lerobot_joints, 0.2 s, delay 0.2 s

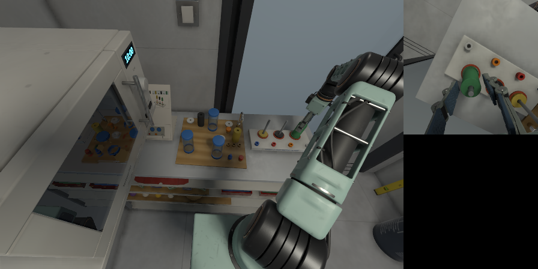R joints 35 60 5 63 -5 58 -76, 569 -347 122, 0 1 -100, -71 70 0, 56. Torso joints 392. Base. Camera -6 139 760, 61 3 -79, 5 -100 0
{"j1.pos": 35.5, "j2.pos": 59.5, "j3.pos": 5.0, "j4.pos": 62.9, "j5.pos": -4.7, "j6.pos": 58.0, "j7.pos": -75.6, "grip.pos": 40, "t1.pos": 391.8, "forward.pos": 0.0, "left.pos": 0.0, "turn_left.pos": 0.0}

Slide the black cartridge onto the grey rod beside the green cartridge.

{"j1.pos": 35.5, "j2.pos": 57.9, "j3.pos": 5.1, "j4.pos": 63.0, "j5.pos": -4.6, "j6.pos": 59.5, "j7.pos": -75.6, "grip.pos": 40, "t1.pos": 391.8, "forward.pos": -0.2, "left.pos": 0.1, "turn_left.pos": 0.0}
